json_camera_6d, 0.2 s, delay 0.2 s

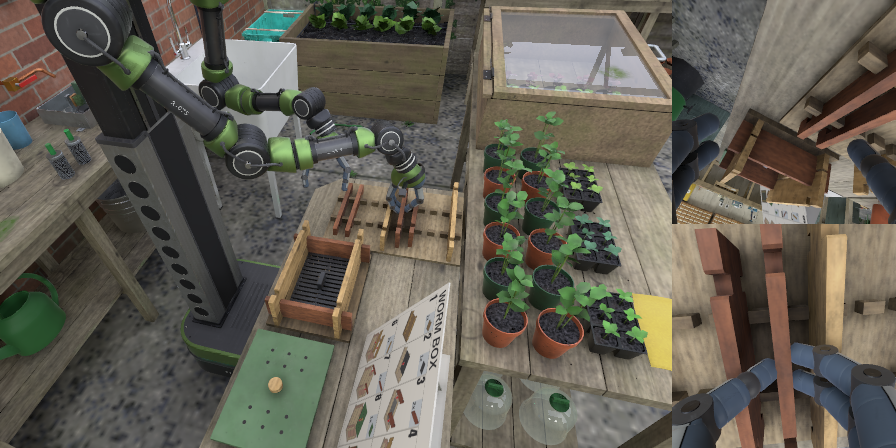R 193 -49 1151, -1 70 72, -97 -17 15, 7, tips 0 -12 145, 12 12 146, -12 11 146. L -31 -118 1179, -10 99 14, 97 7 22, 100, tips 0 59 146, 12 -57 147, -12 -58 146. Base. Camera 864, -4 -70 -71
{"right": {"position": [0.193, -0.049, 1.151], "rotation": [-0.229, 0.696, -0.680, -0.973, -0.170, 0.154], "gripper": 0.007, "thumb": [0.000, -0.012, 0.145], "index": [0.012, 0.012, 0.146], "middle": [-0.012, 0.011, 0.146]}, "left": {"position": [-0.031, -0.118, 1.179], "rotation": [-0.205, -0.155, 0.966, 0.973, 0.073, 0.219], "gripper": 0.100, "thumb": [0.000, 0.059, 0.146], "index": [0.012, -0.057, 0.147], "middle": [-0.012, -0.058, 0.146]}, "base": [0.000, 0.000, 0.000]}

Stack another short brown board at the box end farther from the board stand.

{"right": {"position": [0.192, -0.062, 1.137], "rotation": [-0.229, 0.696, -0.680, -0.973, -0.170, 0.154], "gripper": 0.000, "thumb": [0.000, 0.002, 0.138], "index": [0.012, 0.000, 0.141], "middle": [-0.012, 0.000, 0.141]}, "left": {"position": [-0.032, -0.130, 1.166], "rotation": [-0.206, -0.155, 0.966, 0.973, 0.073, 0.219], "gripper": 0.100, "thumb": [0.000, 0.059, 0.146], "index": [0.012, -0.058, 0.147], "middle": [-0.012, -0.058, 0.146]}, "base": [0.000, 0.000, 0.000]}
